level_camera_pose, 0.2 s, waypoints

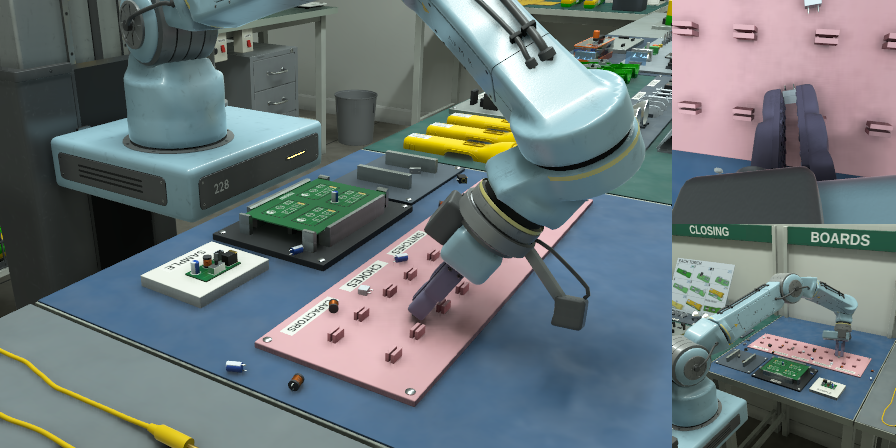R 79 303 555, -53 83 16, 30 1 95, 8. Base. Camera 319, 0 38 92, 100 0 0
R520576389447583516530501595008 B500500500

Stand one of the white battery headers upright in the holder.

R520574389448584517531500595000
